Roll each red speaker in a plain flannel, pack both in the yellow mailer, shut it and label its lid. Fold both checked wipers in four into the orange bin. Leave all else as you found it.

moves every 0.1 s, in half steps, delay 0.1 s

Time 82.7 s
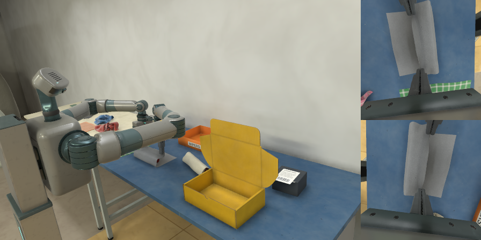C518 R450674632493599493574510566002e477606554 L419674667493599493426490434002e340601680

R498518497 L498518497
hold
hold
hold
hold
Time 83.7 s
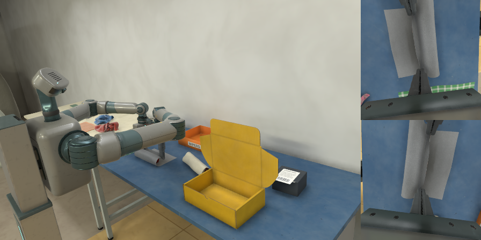C518 R450678632493600493574510566002e477608554 L419678667493599493426490434002e340603680

hold
R498506497 L498504497
R495512493 L497512495
R495518493500500503500 L497516495
R497516495501500502512 L497516495500500500512
R502510499 L502510499
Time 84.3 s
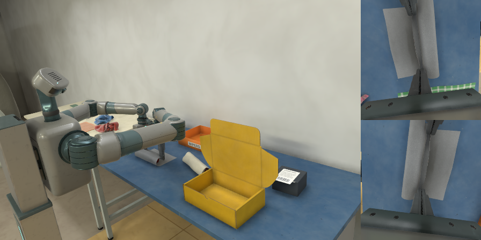C518 R450680631493599493574510566002e477609554 L419680666493599493426490434002e340604680

R507504503500500500511 L507504503500500500521
R512496506 L510496507
R513488508 L511488509
R512470506 L510470507
R510452503500500500505 L510448503500500500503
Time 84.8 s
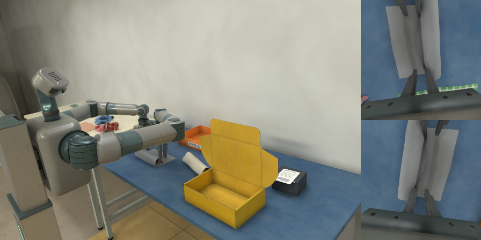C518 R451681632492599493574511566024e477610555 L420681667493599493426490434025e341604680

R509432499 L509428499
R510420493502502499506 L508420494
R514424485503504498500 L508434487503500498500
R519436474504508495508 L504454475505500497503e508472497
R527450461504512495500 L501472457507500495500
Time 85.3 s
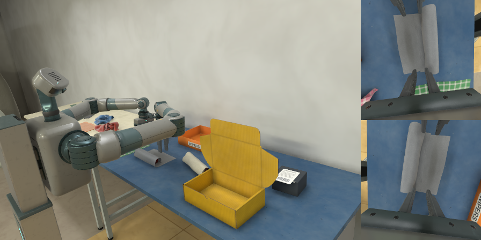C518 R453669633493600493575510566035e478603554 L422669668493599493426490434028e342599679

R535458448504514492511 L496482439505500494500
R543464430505516494500 L491488418505500494500
R550468418505516494510 L485490403505500494500
R551476410505514494500 L482492392505500494500
R549484411504512495506 L481494391504500495500
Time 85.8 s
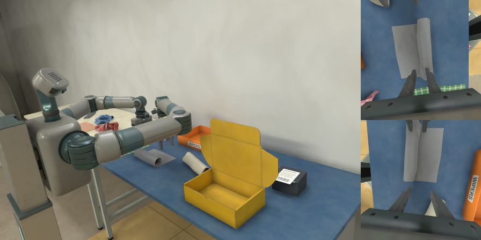C518 R461661623497600498581504559064e486597542 L422665656497600497426496433031e341596680

R544490420502510496500 L483496404504500495500
R534494434502508496500 L483496421
R523496457 L488498449
hold
hold
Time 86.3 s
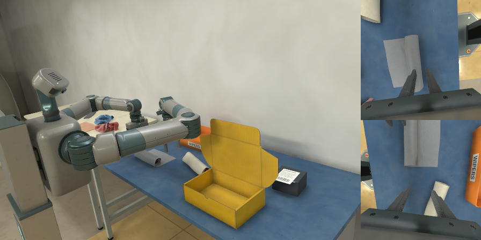C518 R469659608500600501585500553070e495596527 L419664638500600500426500433031e344596679

hold
hold
hold
L496506491500502500500
L494516485
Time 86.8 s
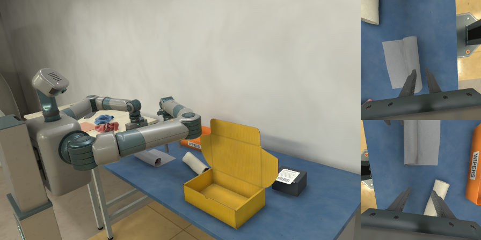C518 R470659607500600500585500553070e495596526 L419665637500600500426500433031e345596679

L493528480
L493536480500502500500e509516499
L497542485
L500544493500502500500
L504538499
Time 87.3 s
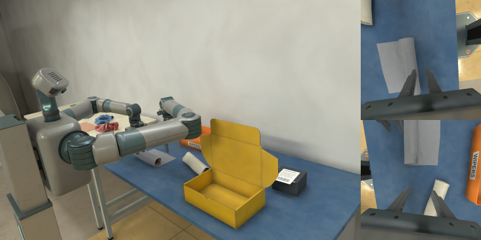C518 R470658607500600500585500553070e495596526 L418671634500600500425500434031e345598678

L508526504
L514510510
L518498514
L524494520
R499498498 L530496525
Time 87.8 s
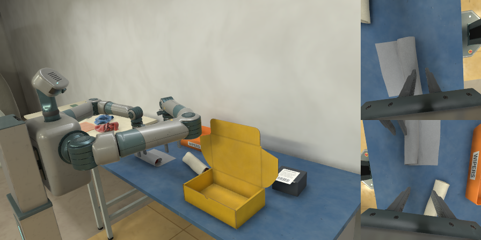C518 R470658607500600500585500553070e495596526 L420675636500600500424500435031e347601678

L533496526
L534498527
L534502527
L535502529
L534502527
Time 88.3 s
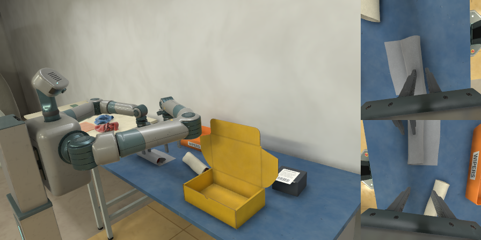C518 R470658607500600500585500553070e495596526 L427674641500600500424500435030e349601677

L534502527
L533506526
L530508525
L529504524
L529498524
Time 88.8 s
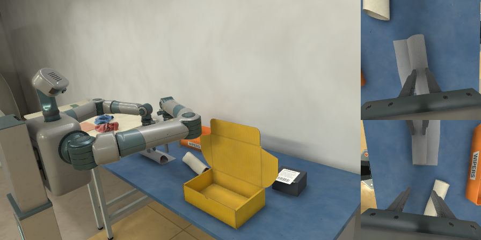C518 R470658607500600500585500553070e495596526 L433675647500600500424500435031e353601676

L530496525e523492491
L533496526e525492490
L533496526e526498489
L533496526e526502489
Re499496506 L534498527
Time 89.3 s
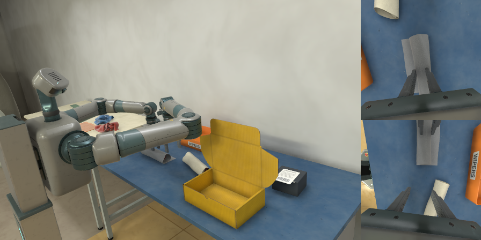C518 R470658607500600500585500553070e495596526 L440675653500600499424499435031e357600674

L534500527e530506486
L534502527e525508487
L529498524e524506488
L523484518e522500489
L514472512e513490494
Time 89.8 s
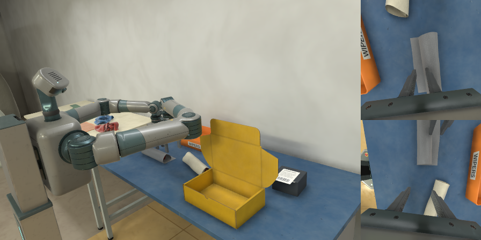C518 R470659607500600500585500553070e495596526 L446675658500600499424499435031e362601672

L499460498e500482500
L485456486
L473466475
L464480469
L452492460
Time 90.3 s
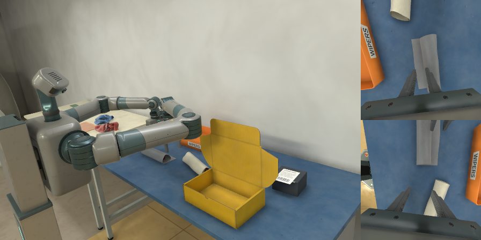C518 R470658607500600500585500553070e495596526 L445668657500600500424500435031e362597673

L443496455
L447498457
L457500464
L474500477
hold
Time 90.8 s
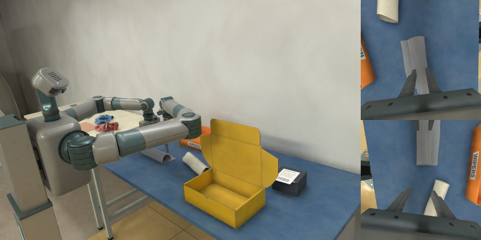C518 R470658607500600500585500553070e495596526 L436668649500600500424500435031e355597675

hold
hold
hold
L487500489
L478504479
L468512472
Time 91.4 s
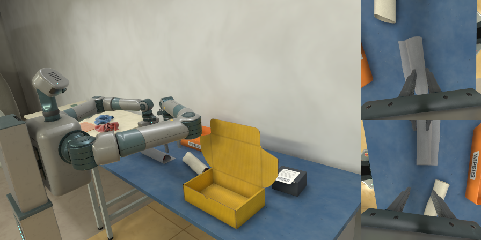C518 R470658607500600500585500553070e495596526 L434668648500600500424500435031e354598676

L466518470
L471528476
L482532486500502500500e492512503
L493530493e502516499
L502524499e508508497
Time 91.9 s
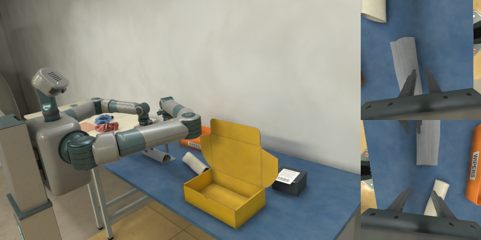C518 R470658607500600500585500553070e495596526 L429673644500600500424500435031e351600677

L510510507e508508497
L518500514
L525496521
L530498525
L533498526
